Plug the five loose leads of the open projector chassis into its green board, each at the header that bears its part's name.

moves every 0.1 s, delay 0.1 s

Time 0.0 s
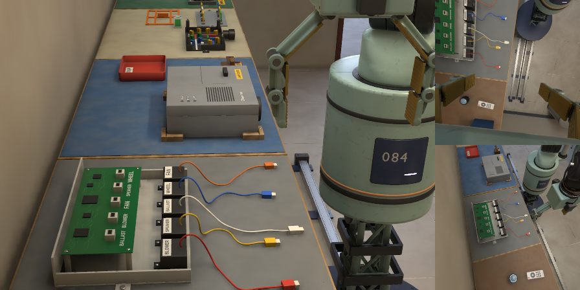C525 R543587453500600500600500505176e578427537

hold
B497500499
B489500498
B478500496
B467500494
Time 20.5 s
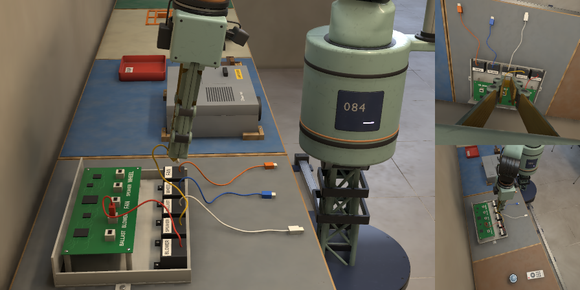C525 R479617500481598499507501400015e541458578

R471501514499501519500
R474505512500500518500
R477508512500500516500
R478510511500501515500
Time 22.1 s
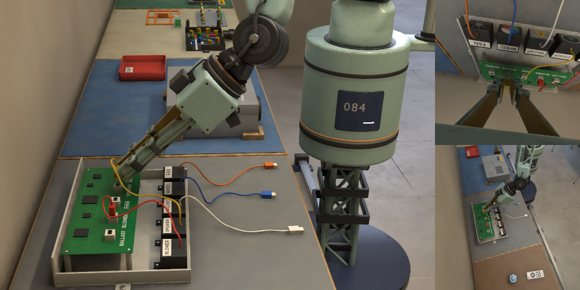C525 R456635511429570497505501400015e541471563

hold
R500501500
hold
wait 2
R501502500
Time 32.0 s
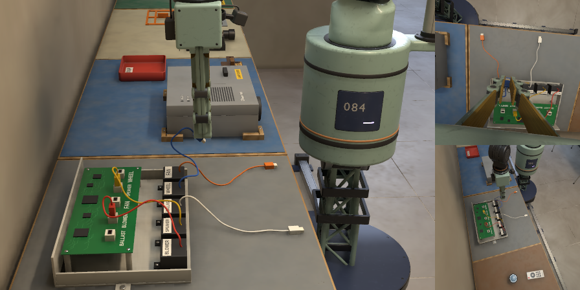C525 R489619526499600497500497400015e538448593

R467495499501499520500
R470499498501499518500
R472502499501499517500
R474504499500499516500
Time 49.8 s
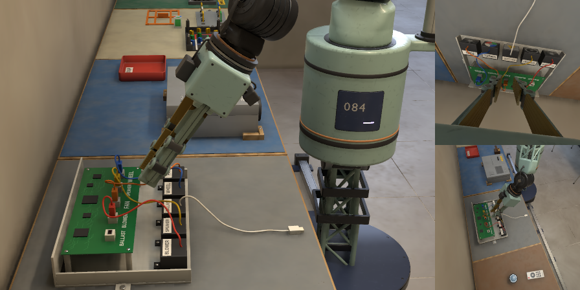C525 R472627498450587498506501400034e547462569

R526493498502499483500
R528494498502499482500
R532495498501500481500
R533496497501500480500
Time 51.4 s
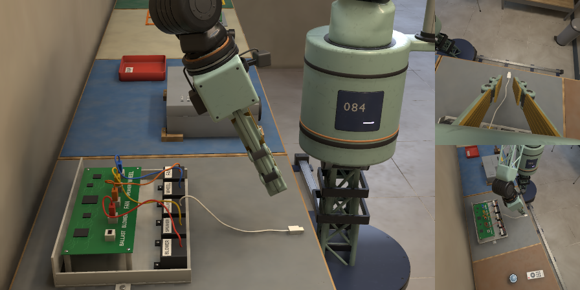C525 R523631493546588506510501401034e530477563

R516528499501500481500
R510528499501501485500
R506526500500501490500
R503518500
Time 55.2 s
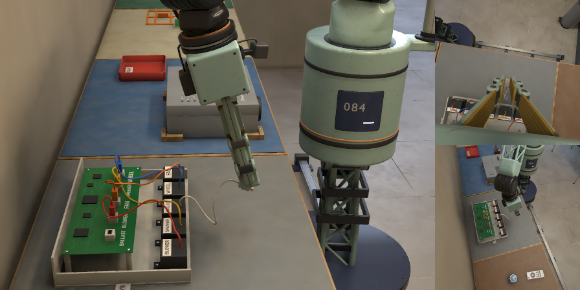C525 R508624487523597502508501400015e535471566

R465486488498500521500
R463488488499500521500
R463490488499501521500
R463494487498501522500
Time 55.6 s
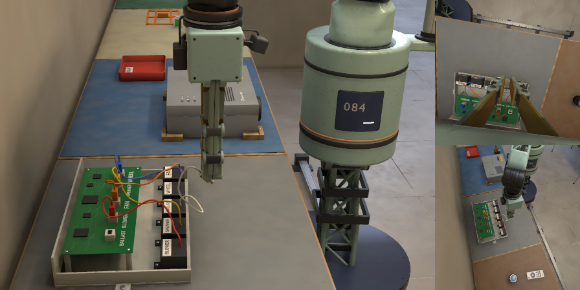C525 R493618483496600501508501400015e541466568

R462496487498500522500
R462499487498500522500
R462503487498501522500
R463508487498500522500
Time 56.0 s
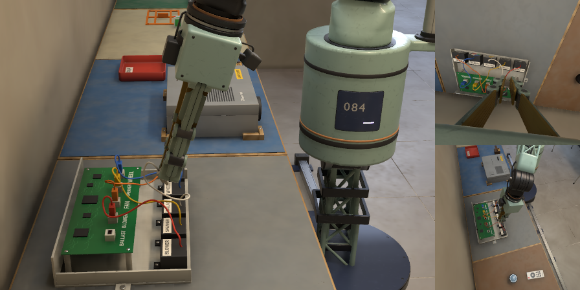C525 R477617477469595499506501400015e545467565

R464513487498500522500
R469518488498500521500
R475523490498500521500
R482526493498500519500
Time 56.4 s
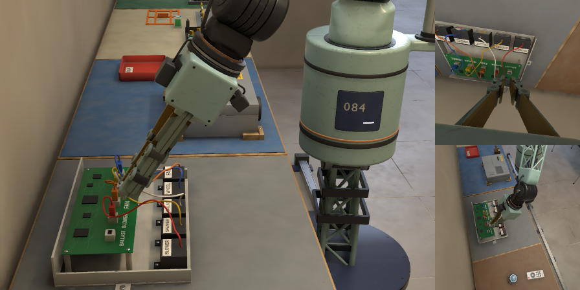C525 R463623473444583497505500400015e546474558

R490527496498500517500
R497522497499500511500
R500517498
R499512500
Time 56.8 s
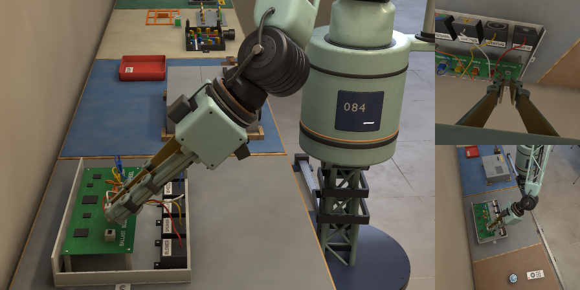C525 R459633471429570496505500400015e548485549

R500507501
R500503501
R500502500
hold
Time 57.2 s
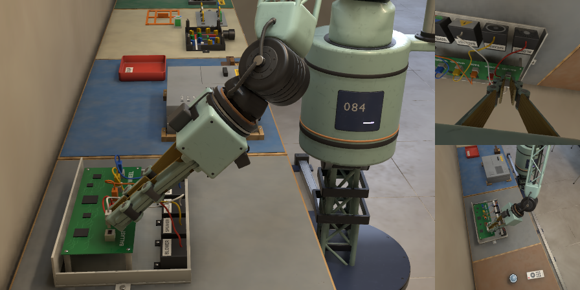C525 R459635471429570496505500400015e548487547

hold
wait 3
R500503500
R500505500499500501500
R500506500
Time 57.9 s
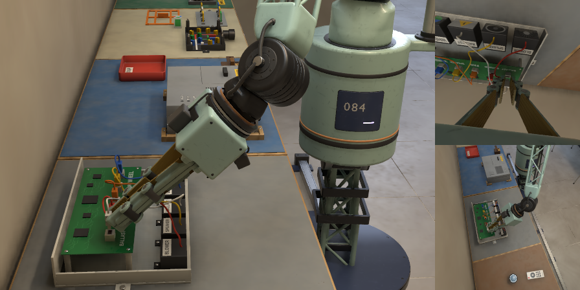C525 R459636471429571496505500400015e547488546

R500505500
R500505500
R500505500
R500504501
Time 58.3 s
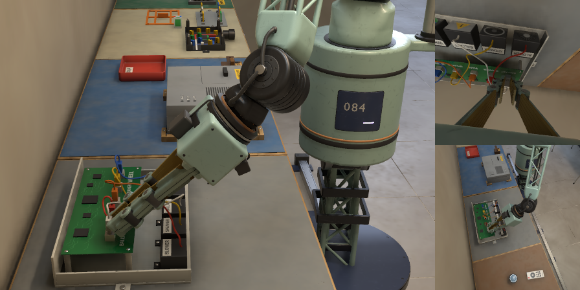C525 R459638471429570496505499400015e547489546

R500505502
R500507501
R500509500
R500512499
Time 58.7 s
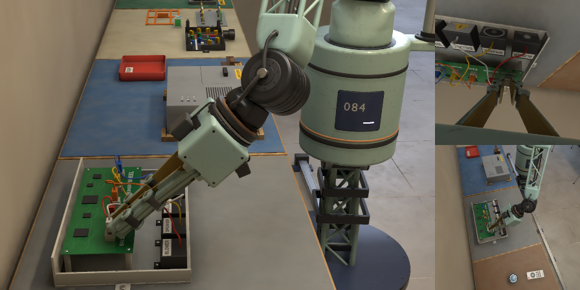C525 R459639471428569495505499400015e547490545

R500512500
R500512500
R499511500
R499507500
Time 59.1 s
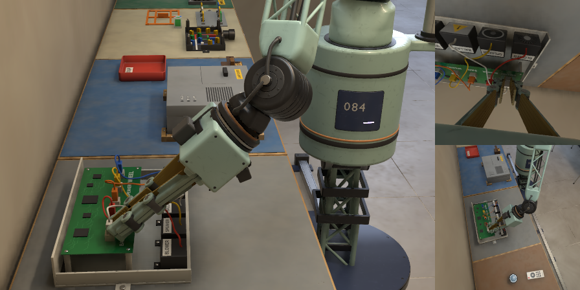C525 R459640471427568496505499400015e548491544

R500503500
R500501500
R500500500
R500499500
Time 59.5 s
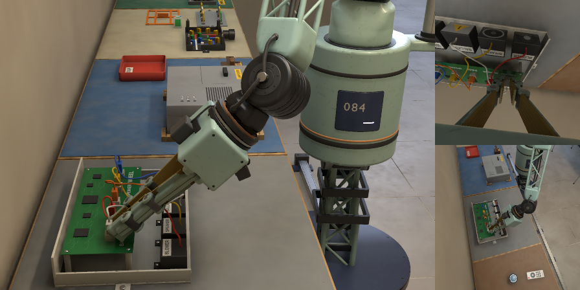C525 R459640471428570496505499400015e547490545

hold
hold
R500499500500500500519
hold
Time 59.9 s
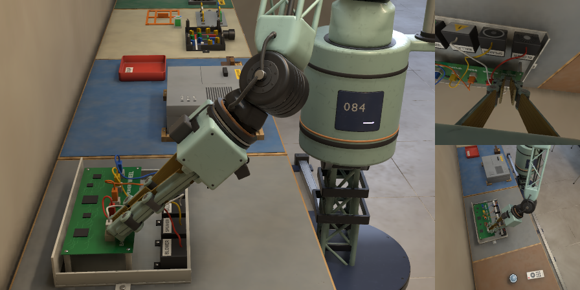C525 R459640471429570496505499400015e547490545

hold
hold
hold
hold
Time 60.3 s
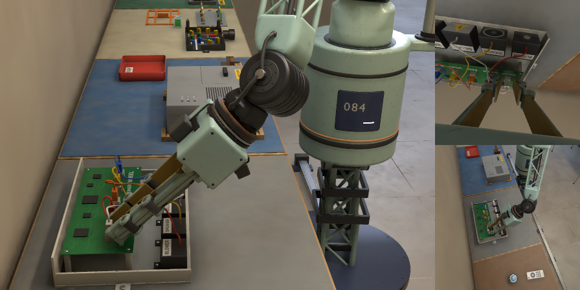C525 R459640471429570496505499400034e547490545

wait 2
R510489500
R520476501
R527463502
R526460502
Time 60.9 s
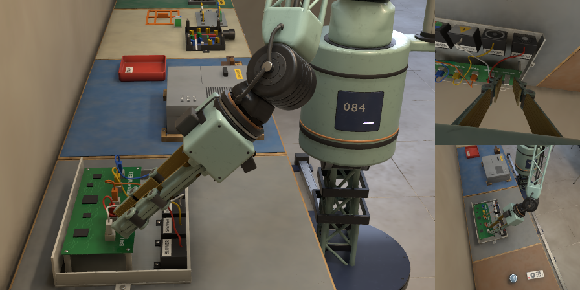C525 R463635471428570495505499400034e550486547

R524458502
R522459502
R516466501
R511473501
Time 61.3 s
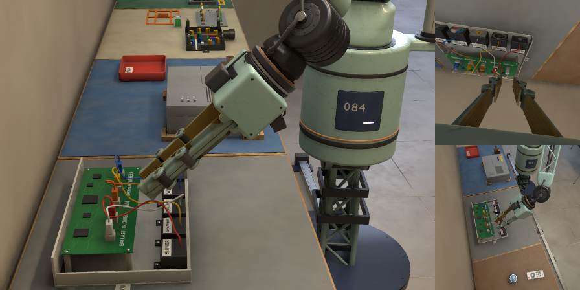C525 R474615472429570495506498400034e560471555

R506485501
hold
hold
hold
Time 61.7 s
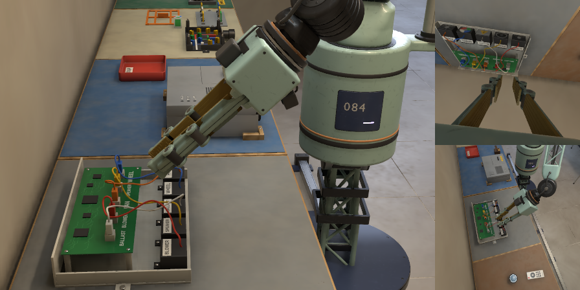C525 R477610472429570495505499400034e562468557

hold
hold
hold
hold
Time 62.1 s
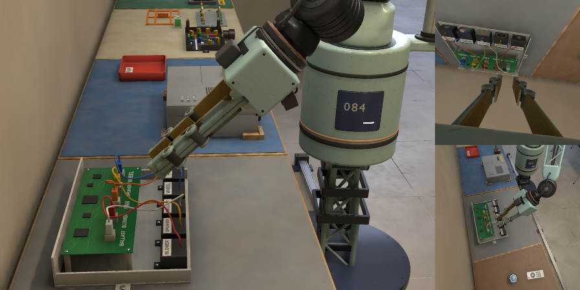C525 R477610472429570496505499400034e562469557

hold
hold
hold
hold
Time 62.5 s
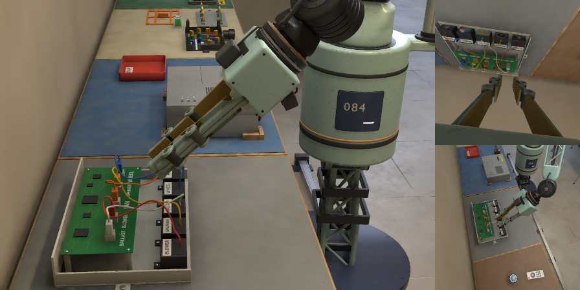C525 R477610472429570496505499400034e562469557

done
